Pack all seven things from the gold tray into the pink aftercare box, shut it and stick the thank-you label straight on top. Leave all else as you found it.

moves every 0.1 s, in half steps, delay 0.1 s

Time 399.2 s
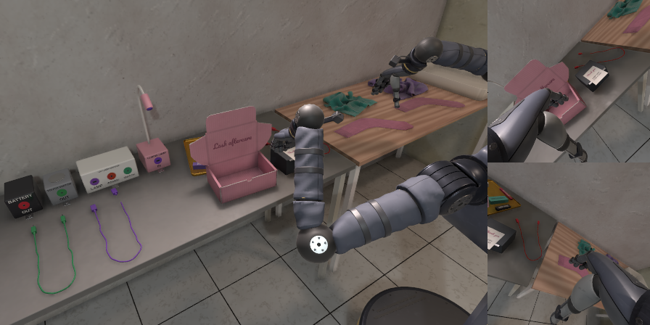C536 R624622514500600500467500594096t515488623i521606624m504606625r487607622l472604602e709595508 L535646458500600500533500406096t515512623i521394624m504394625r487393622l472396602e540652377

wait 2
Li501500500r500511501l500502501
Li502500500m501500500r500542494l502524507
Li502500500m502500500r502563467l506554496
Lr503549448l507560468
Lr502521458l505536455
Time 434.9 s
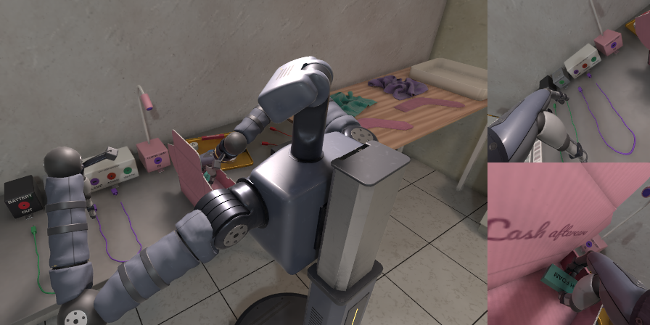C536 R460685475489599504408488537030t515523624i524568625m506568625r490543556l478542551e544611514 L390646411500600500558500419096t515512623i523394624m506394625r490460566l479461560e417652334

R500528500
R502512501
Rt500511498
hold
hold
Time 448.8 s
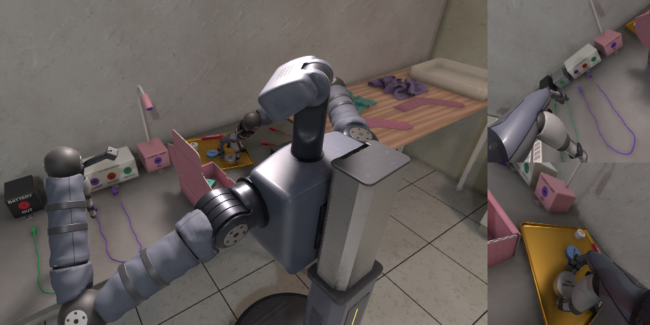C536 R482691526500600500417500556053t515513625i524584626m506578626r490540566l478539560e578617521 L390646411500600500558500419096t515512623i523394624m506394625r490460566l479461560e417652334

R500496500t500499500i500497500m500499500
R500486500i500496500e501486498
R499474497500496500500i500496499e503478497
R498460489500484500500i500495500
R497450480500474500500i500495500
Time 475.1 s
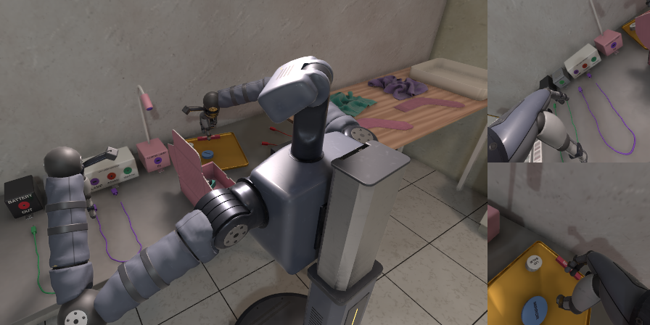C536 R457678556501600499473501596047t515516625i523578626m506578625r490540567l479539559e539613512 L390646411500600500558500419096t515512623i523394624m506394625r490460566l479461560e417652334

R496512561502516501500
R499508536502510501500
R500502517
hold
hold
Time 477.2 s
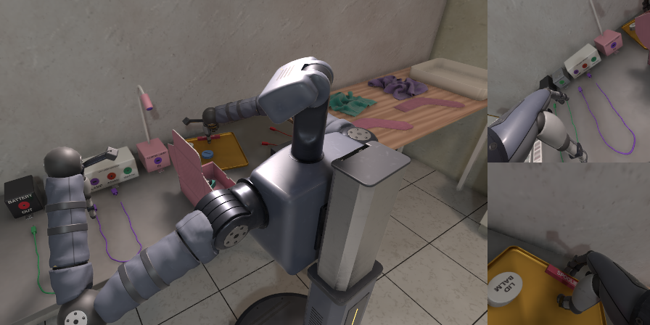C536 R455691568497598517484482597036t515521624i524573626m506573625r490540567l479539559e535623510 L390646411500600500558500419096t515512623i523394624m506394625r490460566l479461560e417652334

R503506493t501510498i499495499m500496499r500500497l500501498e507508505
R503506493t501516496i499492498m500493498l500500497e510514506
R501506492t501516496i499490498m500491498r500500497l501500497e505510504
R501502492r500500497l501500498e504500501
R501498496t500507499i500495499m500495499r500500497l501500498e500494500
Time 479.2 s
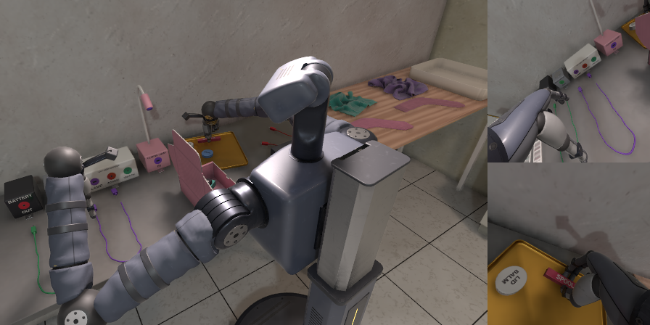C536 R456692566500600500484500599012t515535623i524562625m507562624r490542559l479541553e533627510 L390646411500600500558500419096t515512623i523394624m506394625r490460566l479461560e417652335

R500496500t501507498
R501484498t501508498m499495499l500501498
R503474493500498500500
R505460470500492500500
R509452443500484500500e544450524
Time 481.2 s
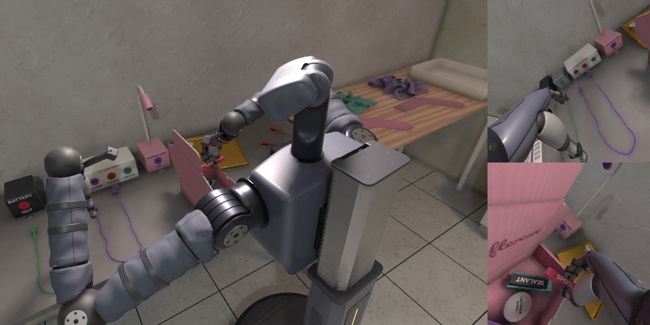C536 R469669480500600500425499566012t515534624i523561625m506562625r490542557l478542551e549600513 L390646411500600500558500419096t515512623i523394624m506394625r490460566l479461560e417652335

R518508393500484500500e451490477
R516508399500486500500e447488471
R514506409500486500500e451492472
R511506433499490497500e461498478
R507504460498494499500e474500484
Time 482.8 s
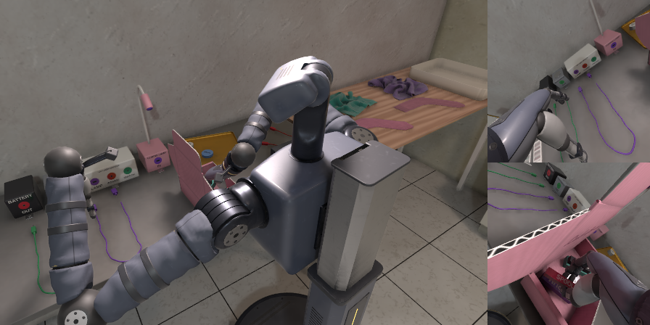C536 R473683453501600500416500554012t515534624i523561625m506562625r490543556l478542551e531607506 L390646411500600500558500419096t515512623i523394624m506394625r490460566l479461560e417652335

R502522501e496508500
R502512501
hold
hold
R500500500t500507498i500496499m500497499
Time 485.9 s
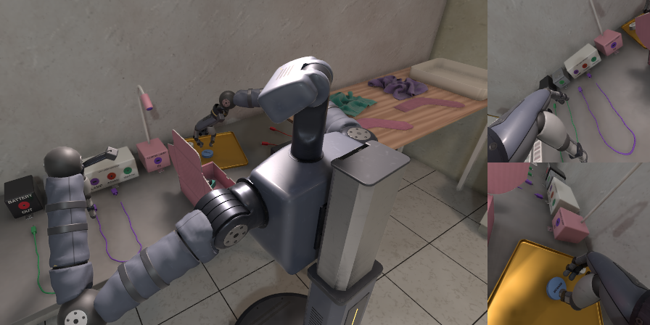C536 R456681537500600500400500507025t515527624i523567625m506567625r490540566l479539559e557622520 L390646411500600500558500419096t515512623i523394624m506394625r490460566l479461560e417652335

R500504500t500491500i500509500m500509500
R499510502t500482500i500518500m500518500
R502516501t500481500i500519500m500519500
R502520501
R502530501
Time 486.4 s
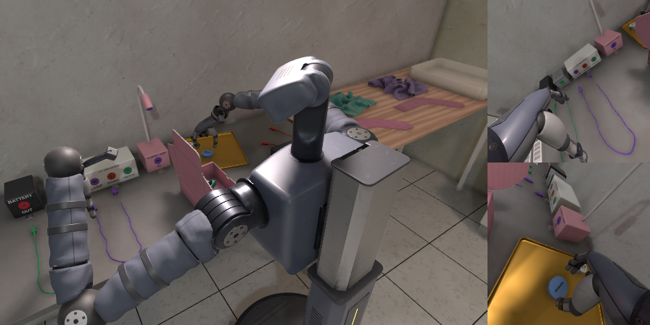C536 R456684537500600500400500508064t515508624i523587625m506587625r490540566l479539559e557624520 L390646411500600500558500419096t515512623i523394624m506394625r490460566l479461560e417652334

R499538502
R500536500
R500528500e494508500
R501516498
hold
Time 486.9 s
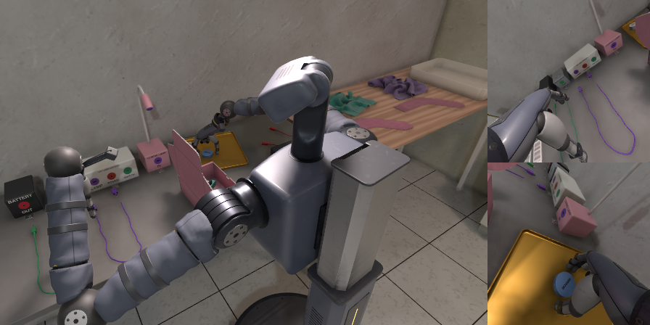C536 R456692538500600500400500508067t515506624i523588625m506588625r490540566l479539559e556627519 L390646411500600500558500419096t515512623i523394624m506394625r490460566l479461560e417652335

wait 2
Rt500507500i500494500m500495500
R500502500
Rt500506500i500494500m500495500
Rt500505500i500495500m500495500
Rt500504500i500495500m500495500
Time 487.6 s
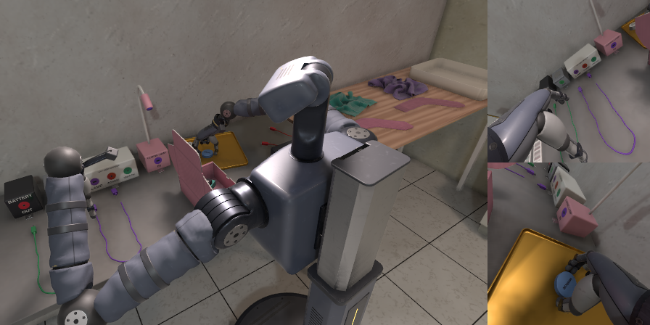C536 R456692537500600500400500508054t515513624i523581625m506582625r490540566l479539559e556627519 L390646411500600500558500419096t515512623i523394624m506394625r490460566l479461560e417652335

Rt500504500i500495500m500495500
Rt500503500i500495500m500495500
Rt500499500i500501500m500495500
Rt500502500i501500500m501500500
Rt501507499i500498500m500499499r500500499l500500499
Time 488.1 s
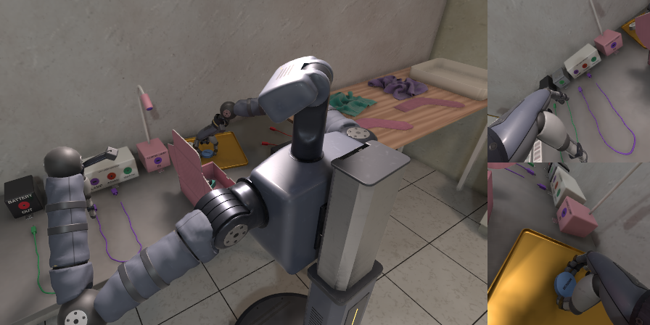C536 R456692537500600500400500508047t515514624i524577625m506576625r490540566l479539559e556627519 L390646411500600500558500419096t515512623i523394624m506394625r490460566l479461560e417652335

Rt501512499i500495500m500497499r500500497l500500497
Rt501512499m500495499
Ri499493499m500493499r500500497l501500497
R500498500t500511499r500500497
R500496500t500511498l501501498
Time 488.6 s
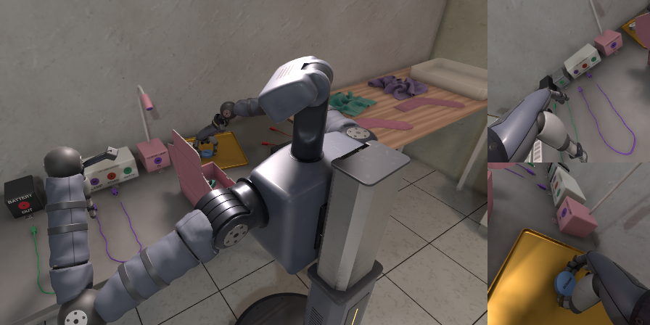C536 R456692537500600500400500508044t515517625i524576625m506576625r491540562l479539556e556627519 L390646411500600500558500419096t515512623i523394624m506394625r490460566l479461560e417652335

R500486500500498500500t500512498r500500497l500500498
R502474494500496500500
R505456476500488500500r499500497l500500498
R507444455500478500500
R506444440500470500500
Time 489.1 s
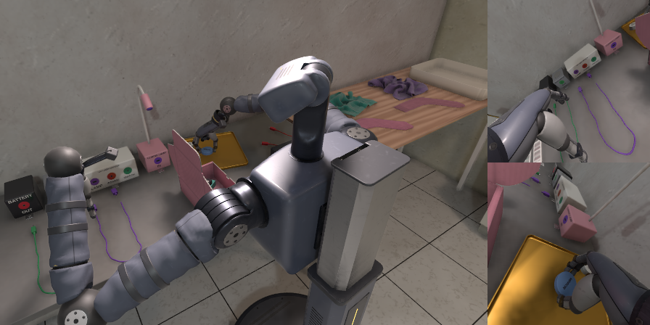C536 R457683533500600500400500499044t515517624i524576625m506576625r490540558l479540553e558624520 L390646411500600500558500419096t515512623i523394624m506394625r490460566l479461560e417652335

R509456428500464500500r500501499l500501499
R510460425500462500500e508484501
R510462425500462500500e504482500
R511464423498462499500r500501499l500501499e498488499
R512468419498462499500e498494499
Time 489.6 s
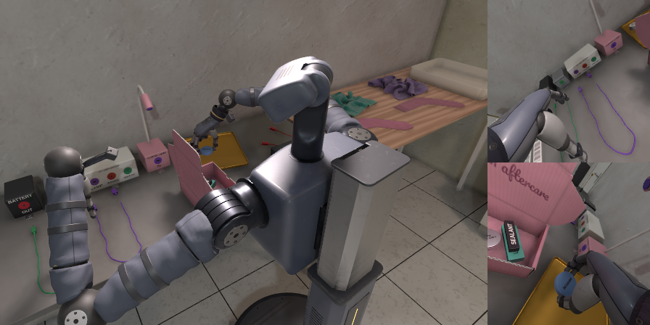C536 R460672513500600501406500465044t515517624i524576625m506576625r490541557l478541551e560620520 L390646411500600500558500419096t515512623i523394624m506394625r490460566l479461560e417652335

R515472418498462499500e496494499
R516478414500462500500r500502499e496496499
R518482408500462500500e490498498
R520488405498464499500e486496497
R523494402498464499500
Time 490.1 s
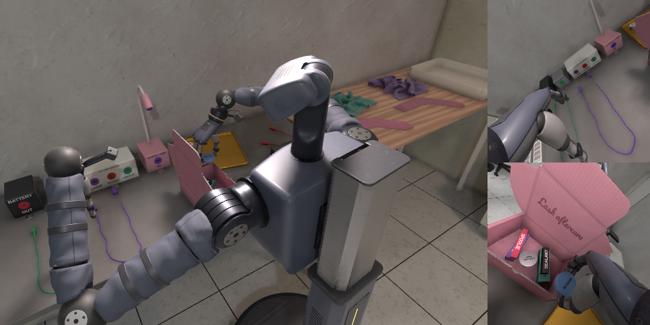C536 R464667489500600501424500435044t515517624i524576625m506576625r490543556l478541551e559618520 L390646411500600500558500419096t515512623i523394624m506394625r490460566l479461560e417652335

R526500401498462499500
R523504408498462499500
R519512424500466500500
R511520455500474500500e481508495
R505524482498482499500e484512496
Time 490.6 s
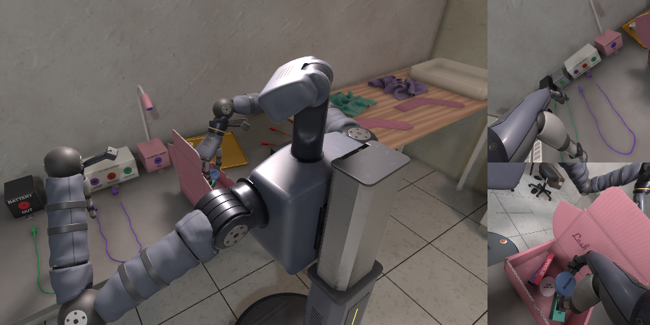C536 R470669467499600501448500414044t515517624i524576625m506576625r490543556l478541551e553621518 L390646411500600500558500419096t515512623i523394624m506394625r490460566l479461560e417652334

R501516496
R500504500500498500500
hold
hold
hold
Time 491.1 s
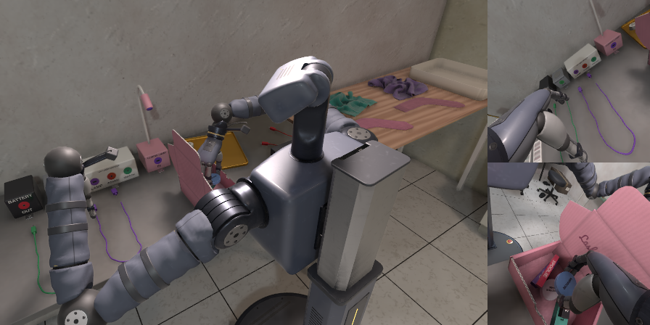C536 R470671467500600500452500412044t515517624i524576625m506576625r490543556l478541551e552622518 L390646411500600500558500419096t515512623i523394624m506394625r490460566l479461560e417652335

hold
R499500502
hold
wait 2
R501508503
R503520503
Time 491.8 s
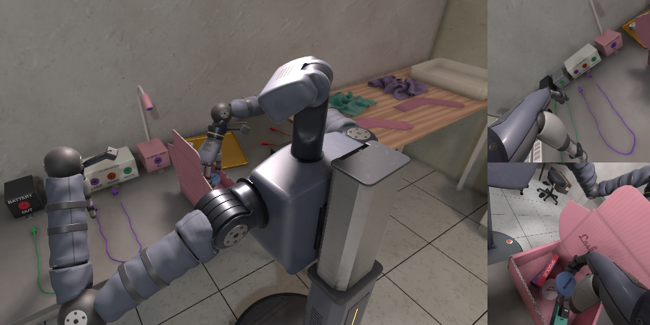C536 R470672467500600500452500412044t515517624i524576625m506576625r490543556l478541551e552623518 L390646411500600500558500419096t515512623i523394624m506394625r490460566l479461560e417652335

R501538503
R502552501
R502556501
R500552500
R500538500e498512499
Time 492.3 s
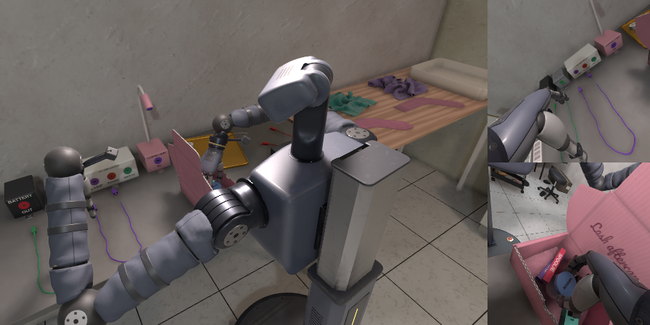C536 R470684468500600500452500412044t515517624i524576625m506576625r490543556l478541551e552630518 L390646411500600500558500419096t515512623i523394624m506394625r490460566l479461560e417652335

R500524500e496504499
R500510500e498502499
Re498502499
hold
hold
Rt501509499i500496500m500495499
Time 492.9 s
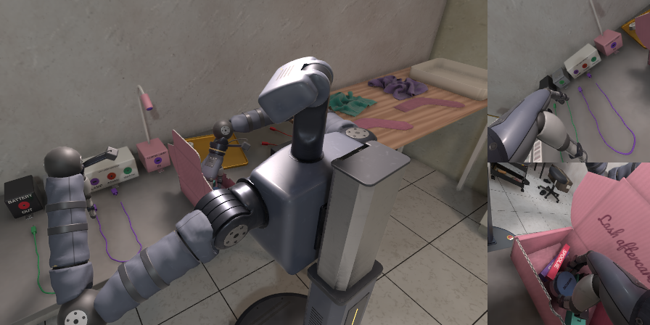C536 R470687468500600500452500412044t515517624i524576625m506576625r490543556l478541551e552631518 L390646411500600500558500419096t515512623i523394624m506394625r490460566l479461560e417652335

R502498501t500503500i500499500m500498500
R502496501t500499500i500501500m500501500
R500494500t500498500i500502500m500502500
R500486500500504500500t500497500i500503500m500503500
R500474500500512500500t500496500i500504500m500504500
R499458504500522500500t500494500i500506500m500506500r500498504l500500503
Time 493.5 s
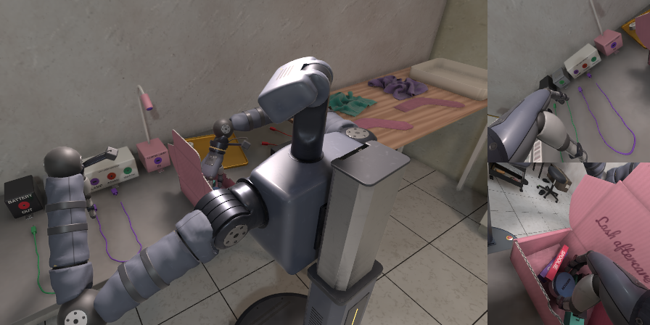C536 R470684468500600500448500414052t515513625i524579625m506580626r490543556l478541551e553629519 L390646411500600500558500419096t515512623i523394624m506394625r490460566l479461560e417652335

R498448512500530500500t500496500l500499503
R496448522500534500500r500498507l501498506
R494456532500536500500r500500504l500499504
R493468545500536500500r500500504l500500503e526466504
R491478557500536500500l500500502e523472502
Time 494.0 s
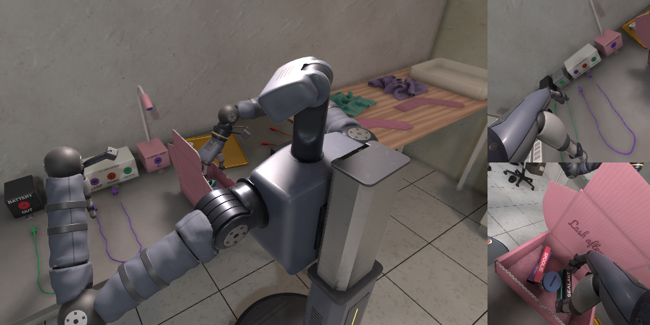C536 R469672475500600500425500434060t515509625i524584625m506585626r490541563l478540557e559619520 L390646411500600500558500419096t515512623i523394624m506394625r490460566l479461560e417652335

R487484566500536500500i500501500r500500502e523480502
R486492570500536500500e523484502
R485496571500536500500r500499501l501500501
R483496573500536500500
R481498572500536500500
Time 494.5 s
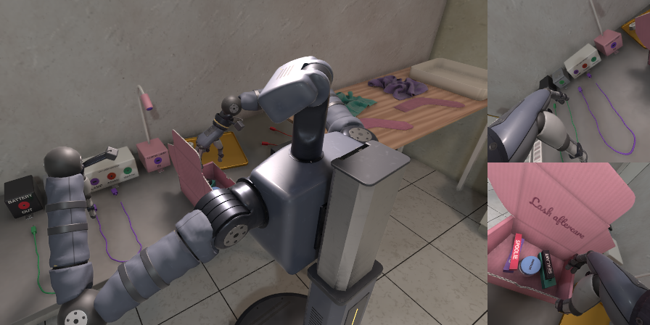C536 R465670493500600500407500463060t515509625i524585625m506585626r490540566l479540559e564615520 L390646411500600500558500419096t515512623i523394624m506394625r490460566l479461560e417652335

R478500569502536501500
R474504567502536501500
R472506566502536501500e482488495
R471510564500536500500e479488494
R467508562502536501500e472494494
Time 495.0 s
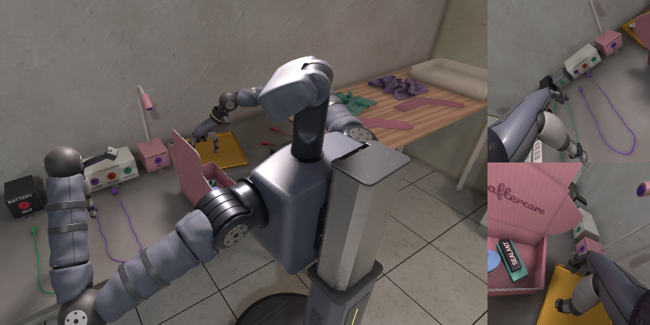C536 R457671511500600500400500496060t515509625i524585625m506585626r490540566l479540559e560613519 L390646411500600500558500419096t515512623i523394624m506394625r490460566l479461560e417652335

R467512562502536501500e471498493
R466512560500536500500e465498491
R466512560500536500500e461500489
R465512562502536501500e458502488
R465512562502536501500e456504485
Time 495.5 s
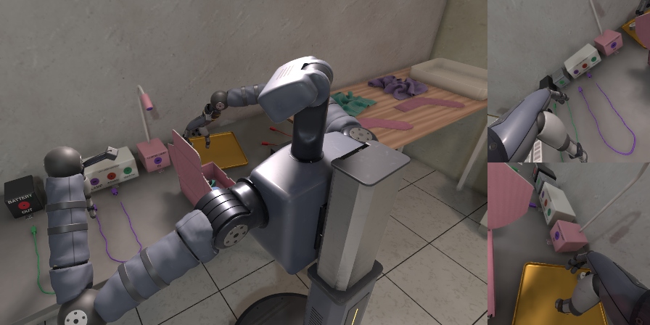C536 R448674528501600500404501529060t515509625i524585625m506585626r490540566l479540559e551614517 L390646411500600500558500419096t515512623i523394624m506394625r490460566l479461560e417652335

R466512560502536501500e453510484
R466512560502536501500e448510480
R465514562502536501500e443516476
R465514562502534501500e439518470
R467512558500532500500
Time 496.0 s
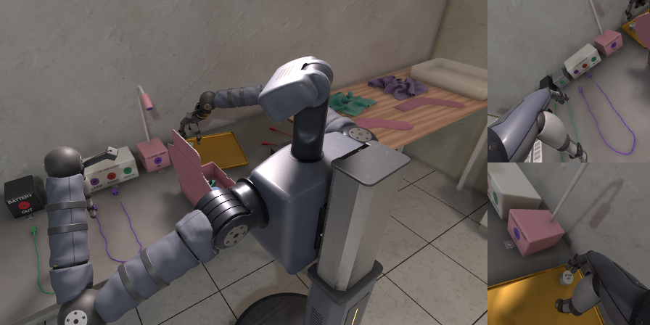C536 R439678545500600500419500559060t515509625i524585625m506585626r490540566l479540559e536617511 L390646411500600500558500419096t515512623i523394624m506394625r490460566l479461560e417652335

R474508546500526500500
R483506528502516501500
R492502514502508501500
hold
hold
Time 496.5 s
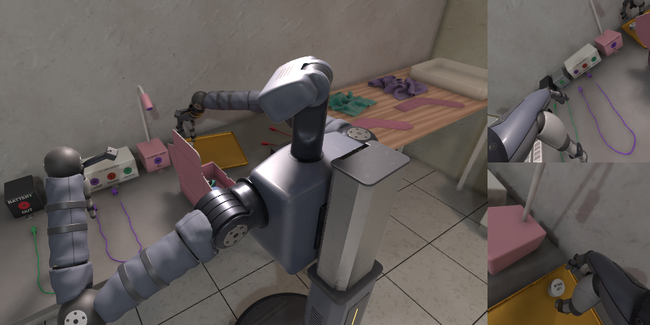C536 R435679552500600500428500570060t515509625i524585625m506585626r490540566l479540559e527622505 L390646411500600500558500419096t515512623i523394624m506394625r490460566l479461560e417652335

hold
R500510500t500503500i500497500m500497500
R501522498i499498500m500498500
R501538498i500497500m500497500
R500546500t500503500i500498500
R500542500t500507499i500496499m500496499r500501498l500500499
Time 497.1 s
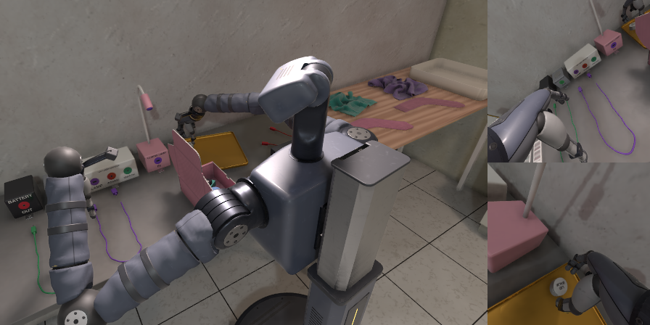C536 R435685551500600500428500570055t515512625i524582625m506582626r490540566l479540559e526626505 L390646411500600500558500419096t515512623i523394624m506394625r490460566l479461560e417652335

R500530500t500500499i499500500m500500499r500500501l500499500
Rt500498500i500501500m500501500r500500501
R501504498
hold
R502500501
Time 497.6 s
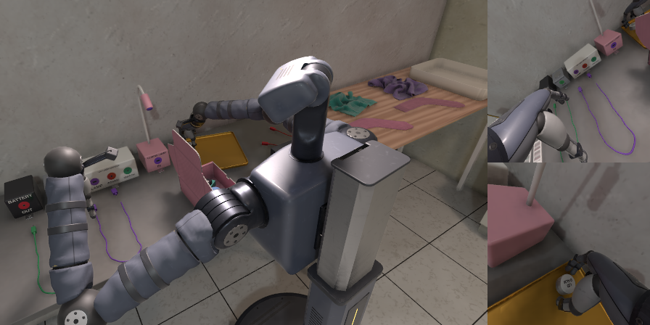C536 R435690551500600500428500570054t515512624i524581625m506581625r490540566l479539559e526628504 L390646411500600500558500419096t515512623i523394624m506394625r490460566l479461560e417652335

hold
hold
R500500500t500505500i500495500m500495500
R500502500
Rt500505500i500495500m500495500
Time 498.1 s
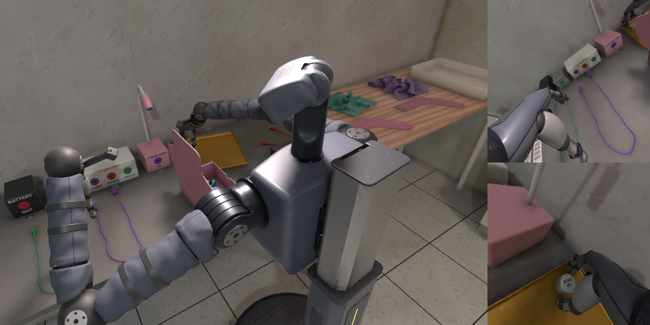C536 R435690551500600500428500570047t515516624i524577625m506578625r490540566l479539559e526628505 L390646411500600500558500419096t515512623i523394624m506394625r490460566l479461560e417652335

Rt500504500i500495500m500495500
Rt500504500i500495500m500495500
Rt500504500i500495500m500495500
Rt500504500i500495500m500495500
Rt500504500i500495500m500495500
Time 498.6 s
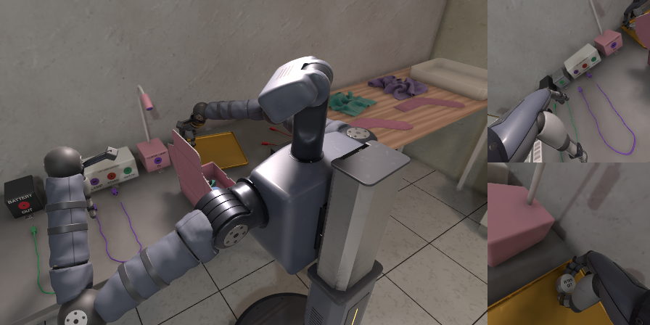C536 R435691551500600500428500570035t515521625i524570625m506571625r490540566l479539559e526628505 L390646411500600500558500419096t515512623i523394624m506394625r490460566l479461560e417652335

Rt500499500i500495500m500500499
Rt500504499i500499499m500499499
R500498500t501510498i499498499m500497499r500500498l500501498
R500488500500494500500t501514497i499497499m500495499r500500497l501500497
R501474496500488500500t501512498i499495499l501500497
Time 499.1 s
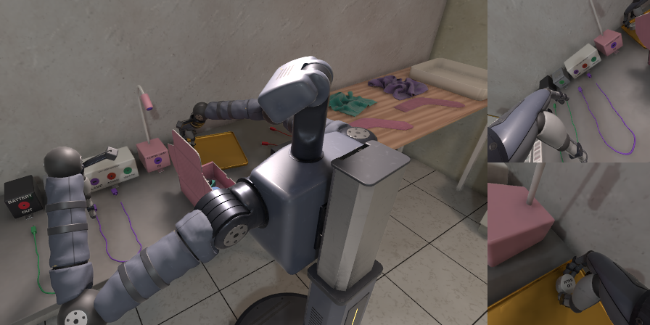C536 R435690551500600500427500568032t515522624i524569625m506570625r491540564l479539557e526628505 L390646411500600500558500419096t515512623i523394624m506394625r490460566l479461560e417652335

R507458483500480500500m500493498r500500497l501500497
R513448466500472500500i499494499r500500497e545458528
R521442446500466500500l500500498e558450533
R527448425500464500500r499500497l500500498e562454533
R529452415500464500500e563458526
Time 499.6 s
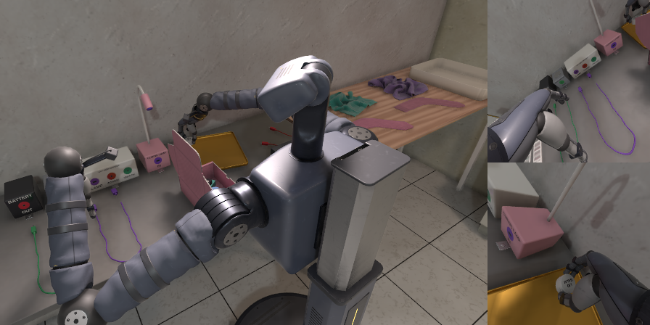C536 R439677540500600501412500547032t515522624i523569625m506569625r490540560l479539554e538617512 L390646411500600500558500419096t515512623i523394624m506394625r490460566l479461560e417652335

R531454414498464499500i500495499m500494498r500501497l500501498e552464520
R532460412498464499500e547474516
R534466412498464499500e546480514
R537474411498464499500r499501499l500501499e541484511
R537480409498464499500e535488509
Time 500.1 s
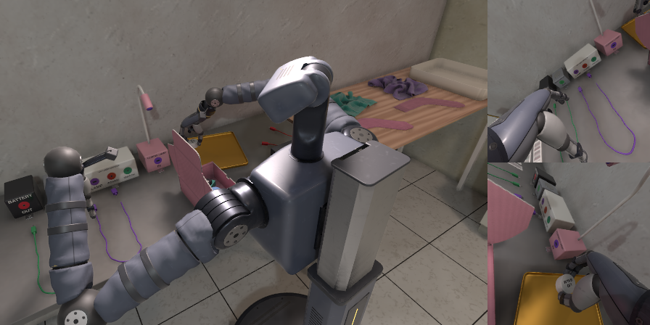C536 R448667517500600501401500516032t515522624i524569625m506569625r490541557l479540552e551610516 L390646411500600500558500419096t515512623i523394624m506394625r490460566l479461560e417652335

R538488408498464499500e533494509
R540492408498464499500r500501499l500501500e529496507
R542496409498464499500e526498506
R542496409498464499500e524498505
R542496409498464499500
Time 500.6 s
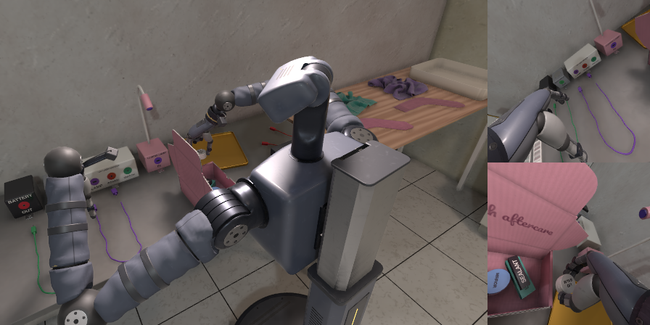C536 R459665492500600501402500483032t515522624i524569625m506569625r490542556l478542551e559608518 L390646411500600500558500419096t515512623i523394624m506394625r490460566l479461560e417652335

R542498409498466499500
R540498408500466500500
R538500412500464500500e498500499
R531514431498466499500
R523528453498468499500
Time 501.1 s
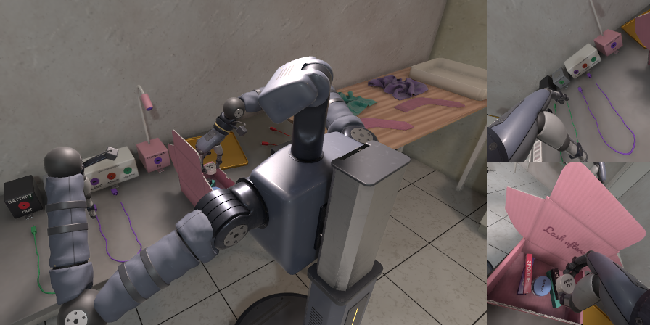C536 R469665470499600501412500452032t515522624i524569625m507569625r490542556l478542551e560610519 L390646411500600500558500419096t515512623i523394624m506394625r490460566l479461560e417652335

R512532475498476499500
R504528491500484500500
R501516498500492500500
hold
hold
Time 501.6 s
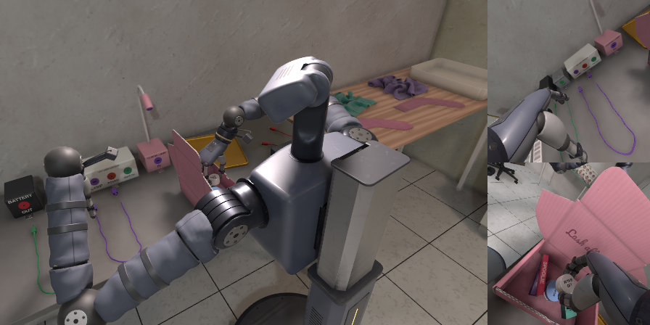C536 R471671466499600500419500441032t515522624i524569625m507569625r490542556l478542551e559615519 L390646411500600500558500419096t515512623i523394624m506394625r490460566l479461560e417652335

hold
R501510503499500497500
R500524504
R499542502
R499550502e494518500
R499542502e494514500
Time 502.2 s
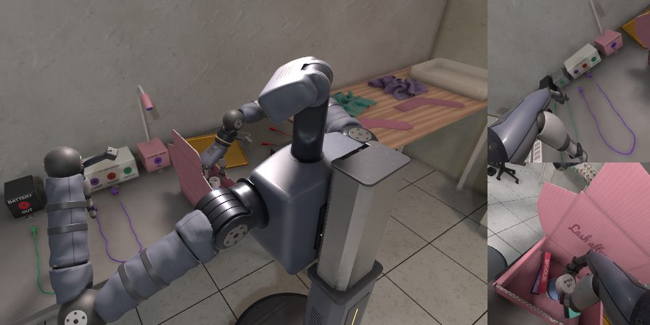C536 R471678466501600500420500441032t515522624i524569625m507569625r490542556l478542551e558619519 L390646411500600500558500419096t515512623i523394624m506394625r490460566l479461560e417652334

R500528500
R502514501
hold
hold
R500500500
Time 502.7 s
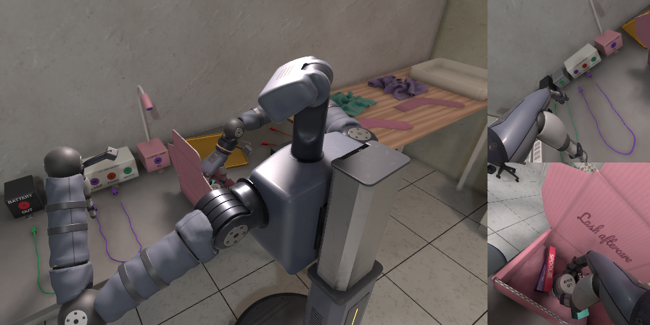C536 R471683467500600500419500441032t515522624i524569625m507569625r490542556l478542551e558620520 L390646411500600500558500419096t515512623i523394624m506394625r490460566l479461560e417652335

Rt501509498i499496499m500495498r500501500
R500498500t500503500i500499500m500498500
Rt500499500i500501500m500501500r500499500
R500496500t500498500i500502500m500502500r500499500
R500494500t500497500i500504500m500503500
R500488500t500496500i500504500m500504500
R500480500t500496500i500507500m500507500r500499502l501498502
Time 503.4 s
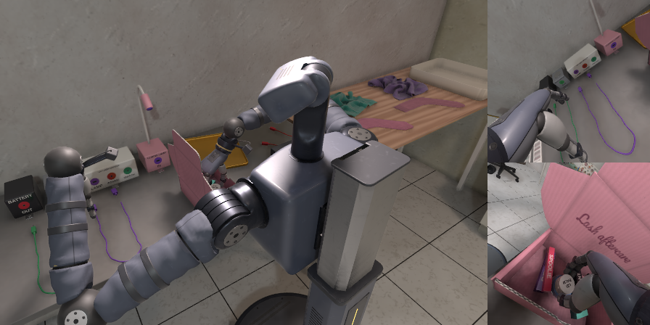C536 R471681467500600500419500441040t515518624i524573625m507573625r490542556l478542551e558620520 L390646411500600500558500419096t515512623i523394624m506394625r490460566l479461560e417652335

R500466506r500499506l500499502
R496456516l500498505
R492454527l500500504
R492462531r500500502l500500502
R494474528r500500502l500500502
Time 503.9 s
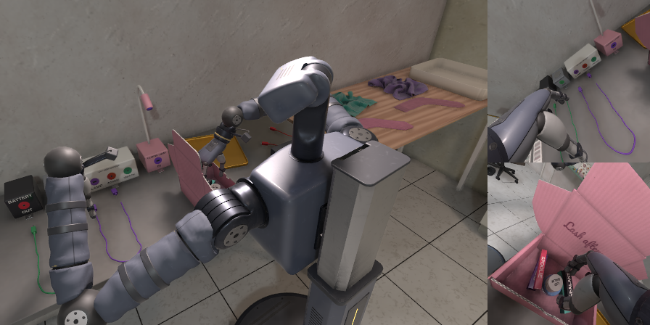C536 R469671472500600500419500441048t515515624i524578625m507579625r490541563l478540556e560616520 L390646411500600500558500419096t515512623i523394624m506394625r490460566l479461560e417652335

R495484519r500500502
R496492509r500500502
Rr500500502l501500501
R500500500l501500501
hold
Rl500499501 B499500499
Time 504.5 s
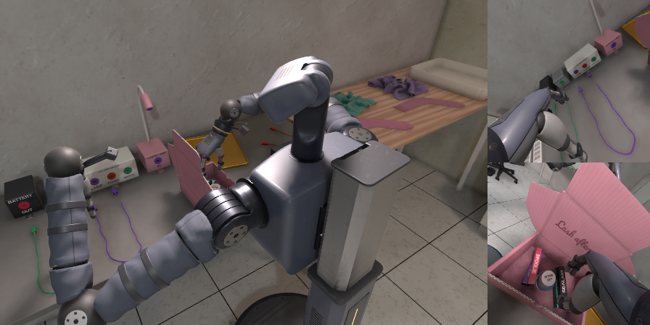C536 R468669474501600500419500441048t515515624i524578625m507579625r490541566l479540559e560616520 L390646411500600500558500419096t515512623i523394624m506394625r490460566l479461560e417652335

B494500490
B483500475
R504498500 L504498500 B472501456
B462502441
L506494500 B457503432
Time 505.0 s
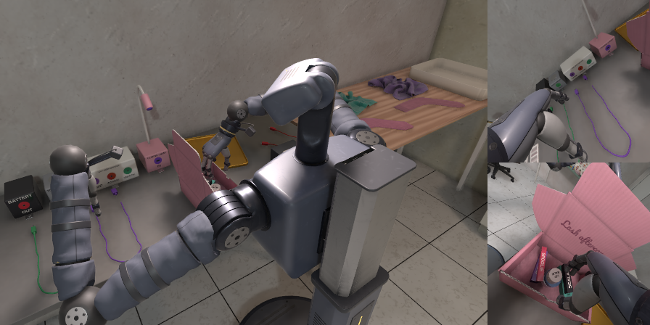C536 R480669473501600500415501448048t515515624i524578625m507579625r490541566l478539559e580616508 L396646417501600500551500414096t515512623i523394624m506394625r490460566l479461560e417652339

L502498501 B455503430
B457503434
B462503443
B470502456
B482501473
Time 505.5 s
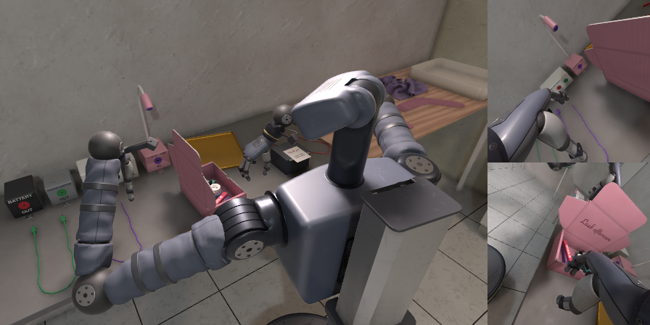C536 R512669466500600500405500469048t515515624i524578625m507579625r490541566l478539559e615616478 L418645430500600500530500404096t515512623i523394624m506394625r490460566l479461560e419651350

L497502501
R494502504 L493504502
R495502502 L495504502
hold
hold
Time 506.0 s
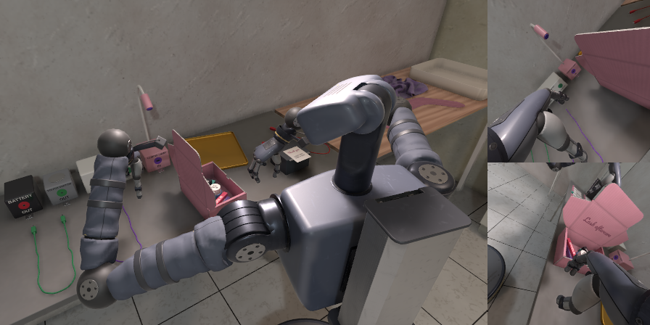C536 R515669465501600500404500472048t515515624i524578625m507579625r490541566l478539559e617616476 L420646432500600500527500404096t515512623i523394624m506394625r490460566l479461560e420652351

hold
hold
R489502506500498500500t500502500i500498500m500498500
R479500511499494502500t500510500i500490500m500490500
R460500521499490502500t500509500i500491500m500491500
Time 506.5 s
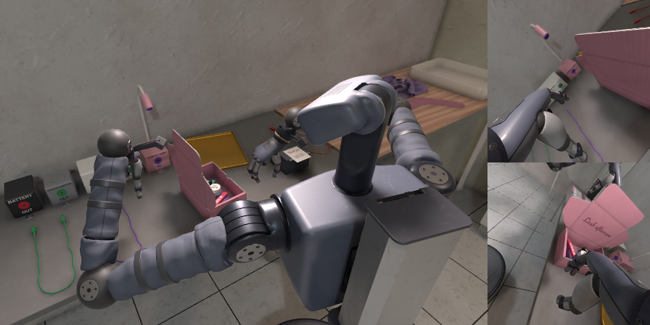C536 R514669465500600500404500471045t515516624i524577625m507577625r490541566l478539559e615617476 L420646431500600500527500404096t515512623i523394624m506394625r490460566l479461560e420652350

R441504531499486502500t500505499i499498499m500498499r500500499
R425506538499484504500t500501500i500497500m500498500r500499500
R417504543498482506500t500503500i500496500m500496500
R414504546498480506500i500496500m500496500
R414504544499480504500t500502500i500499500m500499500e391522483
